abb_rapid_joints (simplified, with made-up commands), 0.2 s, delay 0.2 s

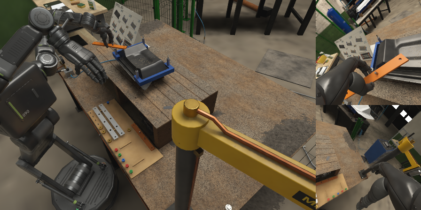R joints 130 3 -80 71 -90 101 -111, 428 71 639, 0 0 -100, 100 0 0, 96, tips 15 -12 123, 21 106 124, 4 106 125, -13 107 122, -28 104 102. L joints 58 134 -51 126 79 -87 89, 155 599 432, 1 0 -100, -3 -100 0, 23, tips 14 -27 124, 24 -64 125, 6 -65 125, -10 -43 55, -22 -42 51. Torso joints 378. Base. Camera 885 -399 1090, -27 63 -73, 94 33 -5
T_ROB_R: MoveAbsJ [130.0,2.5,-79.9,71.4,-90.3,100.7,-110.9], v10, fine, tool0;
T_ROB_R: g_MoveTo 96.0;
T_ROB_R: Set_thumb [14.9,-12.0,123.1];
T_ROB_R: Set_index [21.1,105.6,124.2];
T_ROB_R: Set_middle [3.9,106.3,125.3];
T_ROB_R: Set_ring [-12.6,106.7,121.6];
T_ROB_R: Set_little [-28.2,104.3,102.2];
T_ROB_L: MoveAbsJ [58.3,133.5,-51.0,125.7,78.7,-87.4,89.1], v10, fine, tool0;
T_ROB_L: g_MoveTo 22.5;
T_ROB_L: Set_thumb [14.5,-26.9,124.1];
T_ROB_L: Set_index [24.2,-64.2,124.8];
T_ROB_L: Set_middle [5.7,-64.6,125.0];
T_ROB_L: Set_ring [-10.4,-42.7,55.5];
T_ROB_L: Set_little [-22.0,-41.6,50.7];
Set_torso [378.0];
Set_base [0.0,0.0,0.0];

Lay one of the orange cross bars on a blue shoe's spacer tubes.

T_ROB_R: MoveAbsJ [130.0,2.6,-79.9,71.5,-90.3,100.7,-110.9], v10, fine, tool0;
T_ROB_L: MoveAbsJ [48.5,127.3,-44.4,110.8,78.7,-96.5,97.5], v300, fine, tool0;
T_ROB_L: g_MoveTo 7.7;
T_ROB_L: Set_thumb [16.4,-48.8,117.2];
T_ROB_L: Set_index [22.5,-52.8,121.3];
T_ROB_L: Set_middle [5.3,-53.7,120.8];
T_ROB_L: Set_ring [-10.7,-43.0,55.2];
T_ROB_L: Set_little [-21.5,-41.6,50.6];
Set_base [0.0,-0.2,0.0];
